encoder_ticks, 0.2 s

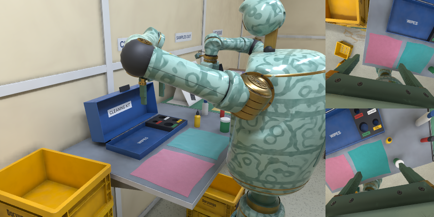R joints 118 62 -96 128 -116 115 -146, 369 -255 275, 9 -2 -100, -10 -99 1, 105. L joints 122 41 -99 110 -104 112 -148, 413 166 311, 0 0 -100, 0 -100 0, 110. Torso joints 385. Base. Camera -111 943 587, 50 -80 -32, -85 -53 0
3393,2752,953,3508,733,3351,390,105,3436,2510,927,3297,862,3325,359,110,385,0,0,2048

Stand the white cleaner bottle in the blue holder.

3378,2827,913,3502,650,3323,364,101,3436,2510,926,3297,862,3325,358,110,385,0,0,2048
